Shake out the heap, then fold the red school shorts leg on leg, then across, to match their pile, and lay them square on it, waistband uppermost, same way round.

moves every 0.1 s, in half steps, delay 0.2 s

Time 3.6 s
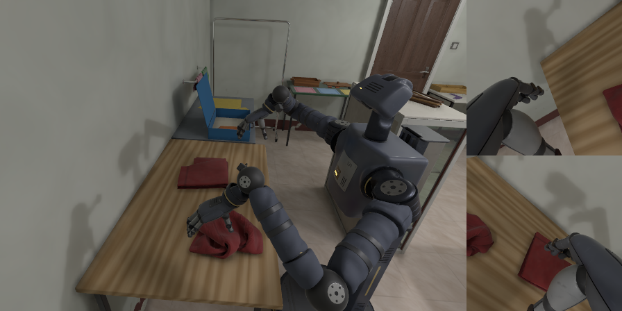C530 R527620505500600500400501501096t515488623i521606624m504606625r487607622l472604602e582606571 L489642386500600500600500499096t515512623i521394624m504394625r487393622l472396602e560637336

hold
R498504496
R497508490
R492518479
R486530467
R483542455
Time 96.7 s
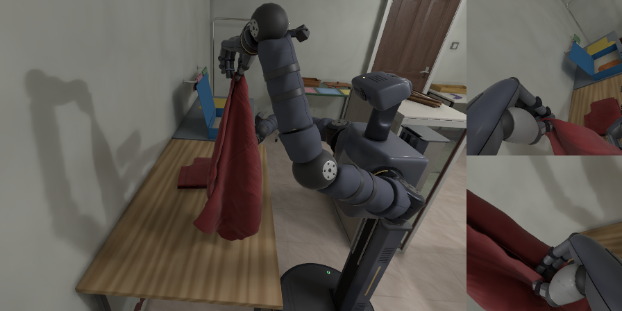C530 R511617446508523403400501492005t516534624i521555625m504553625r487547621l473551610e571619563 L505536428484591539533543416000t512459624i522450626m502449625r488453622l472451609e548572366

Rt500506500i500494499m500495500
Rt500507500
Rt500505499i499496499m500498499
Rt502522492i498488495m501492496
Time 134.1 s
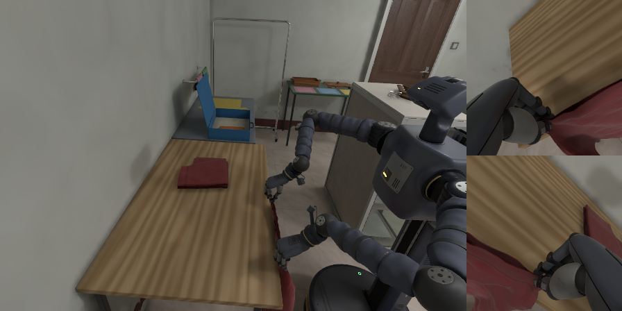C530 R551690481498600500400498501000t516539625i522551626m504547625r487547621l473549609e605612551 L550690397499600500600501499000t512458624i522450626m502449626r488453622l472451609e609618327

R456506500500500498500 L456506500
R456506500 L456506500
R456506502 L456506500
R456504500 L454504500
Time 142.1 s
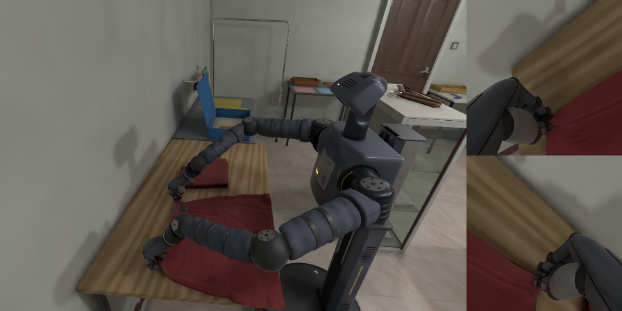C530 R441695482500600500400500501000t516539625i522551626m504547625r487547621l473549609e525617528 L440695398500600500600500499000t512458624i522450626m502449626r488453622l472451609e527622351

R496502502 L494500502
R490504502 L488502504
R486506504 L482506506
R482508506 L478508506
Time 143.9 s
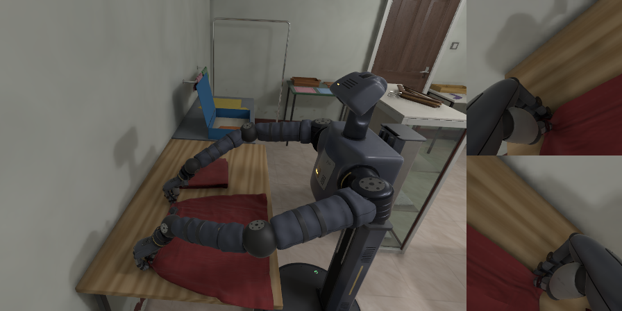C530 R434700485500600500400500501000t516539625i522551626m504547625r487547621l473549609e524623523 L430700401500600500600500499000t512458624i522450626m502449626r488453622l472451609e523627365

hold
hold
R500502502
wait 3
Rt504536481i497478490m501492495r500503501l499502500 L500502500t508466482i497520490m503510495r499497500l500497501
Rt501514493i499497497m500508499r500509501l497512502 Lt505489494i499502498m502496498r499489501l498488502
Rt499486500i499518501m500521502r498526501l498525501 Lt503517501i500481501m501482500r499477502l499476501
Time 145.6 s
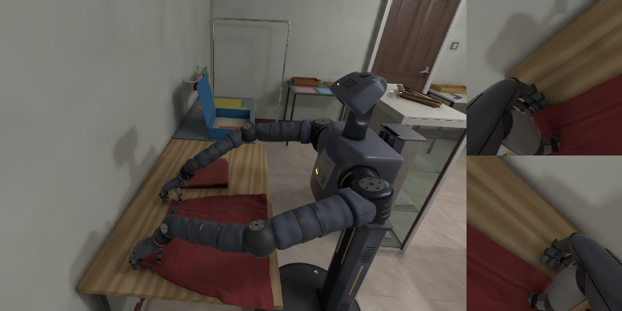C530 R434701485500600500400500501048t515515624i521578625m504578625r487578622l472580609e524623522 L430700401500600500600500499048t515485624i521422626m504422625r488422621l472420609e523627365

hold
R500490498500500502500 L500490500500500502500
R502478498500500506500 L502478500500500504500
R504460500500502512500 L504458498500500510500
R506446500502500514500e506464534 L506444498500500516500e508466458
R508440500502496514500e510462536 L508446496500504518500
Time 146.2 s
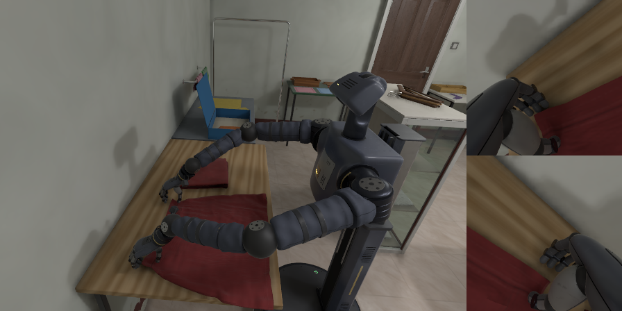C530 R434696485496600500400496501047t515516624i521578625m504578625r487578622l472580609e524620526 L430696401496600500600504499047t515484624i521422626m504422625r488422621l473420609e523625361

R512444502500492512500e512464538 L508454496498510516500
R522452506500484504500 L508468498496518514500
R534456508502476498500 L508476498494524510500
R550460514502472494500 L510482496494526508500
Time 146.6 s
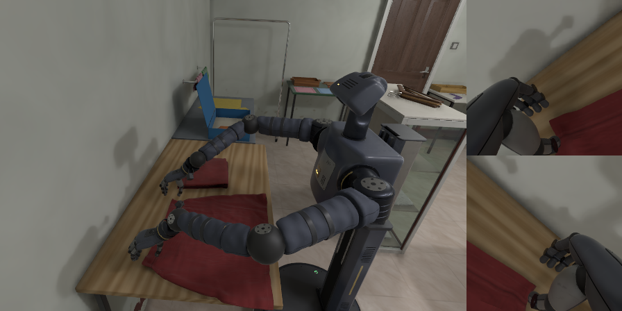C530 R436685485487599500401487497047t515516624i521578625m504578625r487578622l472580609e527612534 L431686400485599500599515494047t515484624i521422626m504422625r488422621l473420609e526619352

R562462515502470492500 L510482496494526510500
R572464519502472492500 L512486496494528510500
R580468519502472494500e547466562 L512488498494528508500
R586474519500472492500 L510490496494526508500
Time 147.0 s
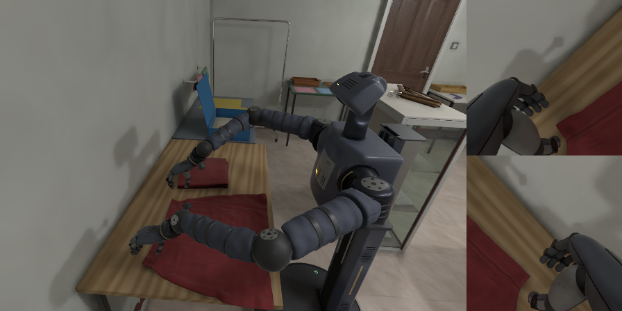C530 R447677488491600500403492476047t515516624i521578625m504578625r487578622l472580609e534606546 L433682400477597499594521474047t515484624i521422626m504422625r488422621l473420609e529617346

R588478517500472492500 L510492496494526510500
R586482515502472492500 L510494498494528510500
R582486511502472492500 L508496498492528508500e506476490
R576492507502470494500 L506498498492526508500e498474498
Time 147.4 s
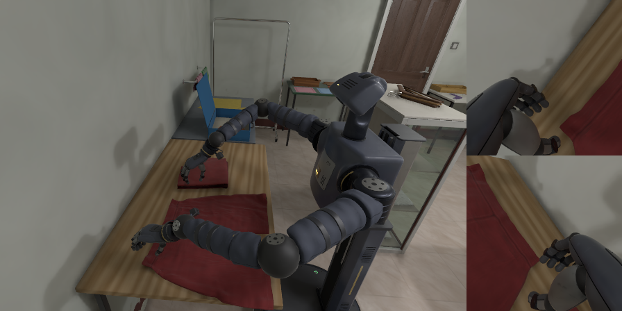C530 R465671492496600499410496457047t515516624i521578625m504578625r487578622l472580609e545601559 L435680399471596499585526455047t515484624i521422626m504422625r488422621l473420609e531615342

R572498503502470496500 L504500500492524506500
R570500501500468496500 L504502500492524504500
R568500499500468498500e536500526 L502496500492524504500e494480504
R568502499500468498500e536498524 L504498498490522504500
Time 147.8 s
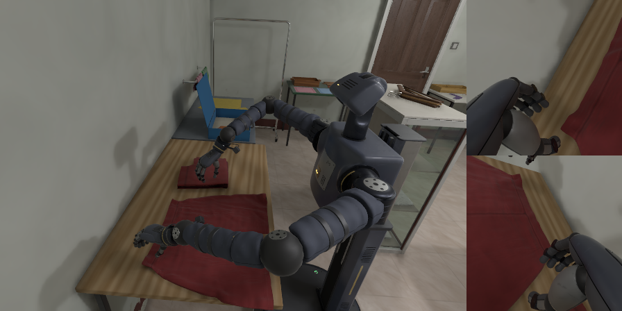C530 R482670493499600500421499438047t515516624i521578625m504578625r487578622l472580609e555601566 L436680399466594500573527438047t515484624i521422626m504422625r488422621l473420609e530609342

R568502497500468498500 L504502498490522504500
R568504497500468498500 L504502498490524504500
R566504497500468500500 L504500500490524502500
R568506497500468500500 L504500502490524502500
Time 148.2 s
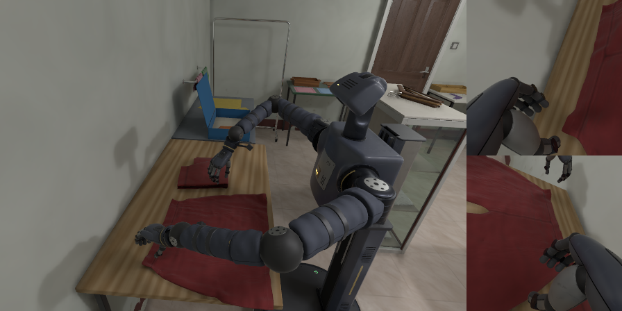C530 R497670493499600500438500421047t515516624i521578625m504578625r487578622l472580609e563602571 L436680398463593499561524425047t515484624i521422626m504422625r488422621l473420609e531613341

R568508495500468498500 L502500500490524504500
R568510493500468498500 L502500500490524504500
R566512493500468500500 L502500498492522504500
R560514493500470500500e518502508 L502500500492520504500
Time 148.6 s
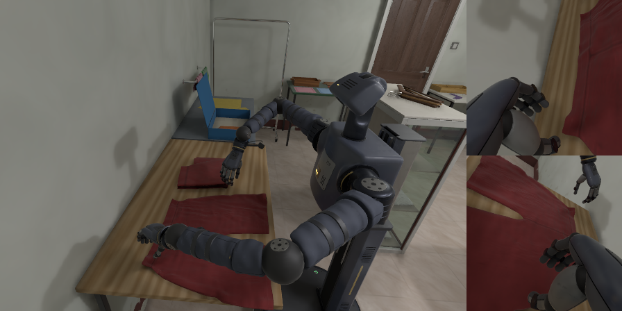C530 R511671492499600500459500409047t515516624i521578625m504578625r487578622l472580609e569605574 L437680399460592499546519413047t515484624i521422626m504422625r488422621l473420609e532619340

R550514494500476498500 L500500500492518504500
R536510494500482498500 L500500502494514502500
R522508496500490498500 L500504500496508500500
R510502498500496500500
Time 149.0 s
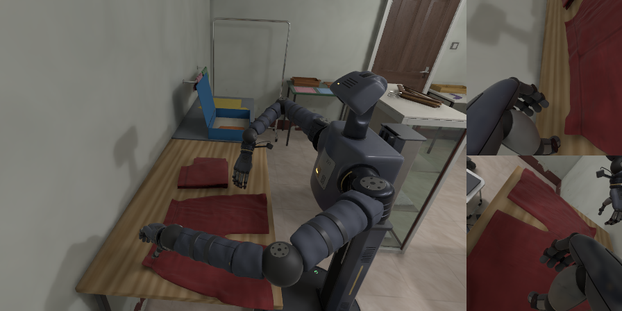C530 R524674490500600500479500402047t515516624i521578625m504578625r487578622l472580609e572606576 L437680399458591500532515406047t515484624i521422626m504422625r488422621l473420609e532621342

hold
hold
hold
L500498500
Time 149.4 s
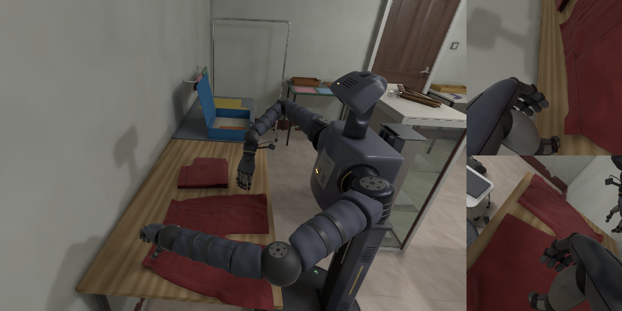C530 R525675490499600500481500402047t515516624i521578625m504578625r487578622l472580609e573606576 L437680399458591500530514406047t515484624i521422626m504422625r488422621l473420609e532622342

Re500502500 Le500500498
Re502506500 Le500502496
R500498500
Re504516502 Le500508496
R500498500e506524502 Le500514496
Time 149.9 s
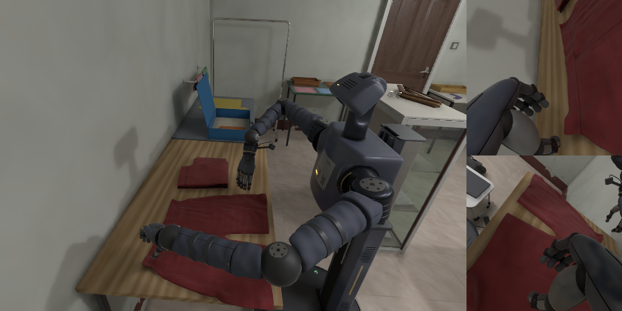C530 R525675490500600500481500402047t515516624i521578625m504578625r487578622l472580609e573607576 L437680399458591500531514406047t515484624i521422626m504422625r488422621l473420609e532622342

Re506528502 Le502518494
Re506526502 L500496500e502516494
Re506528502 Le500516494
Re506532502 Le500518496
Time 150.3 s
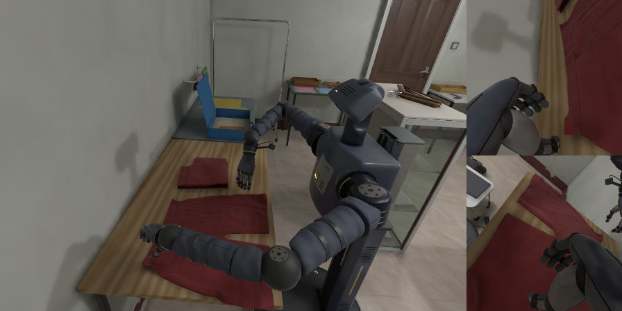C530 R525674490500600500481500402047t515516624i521578625m504578625r487578622l472580609e574612576 L437680399458591500530514406047t515484624i521422626m504422625r488422621l473420609e532625341

Re504528500 Le500518496
Re502528500 Le500518496
Re502530500 Le500518496
Re502530500 Le500518498
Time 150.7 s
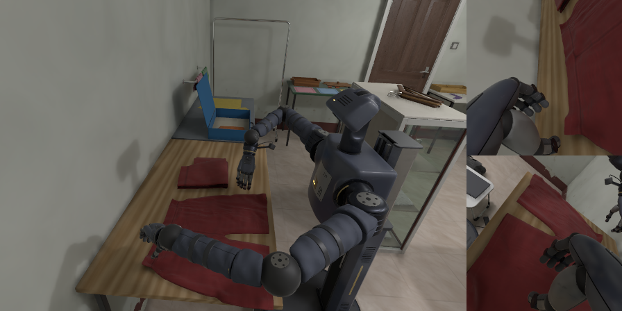C530 R525674490500600500481500402047t515516624i521578625m504578625r487578622l472580609e575618577 L437680399458591500531514406047t515484624i521422626m504422625r488422621l473420609e532629340

R500500500e502528500 L500500500e500520498
Re500528498 Le500520498
R500502500e500530498 Le500520500
Re500524498 L500500500e500516500
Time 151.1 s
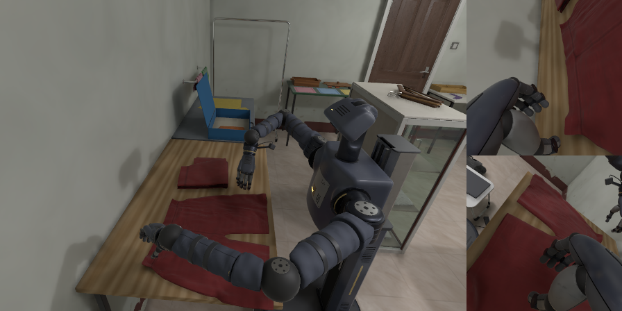C530 R525674490499600500481500402047t515516624i521578625m504578625r487578622l472580609e576625577 L437680399458591500531514406047t515484624i521422626m504422625r488422621l473420609e532633339

Le500510500
R500500500
hold
hold
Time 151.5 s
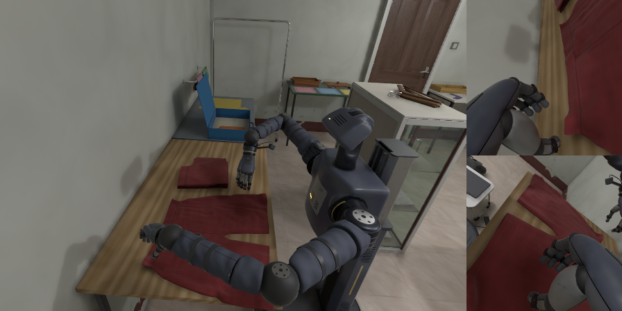C530 R525674490500600500481500402047t515516624i521578625m504578625r487578622l472580609e576628576 L437679399458591500530514406047t515484624i521422626m504422625r488422621l473420609e532636339

hold
hold
hold
R502500492t500503500i500497500m500497500r500497500l500497500 Li500501500r500501500l500502500
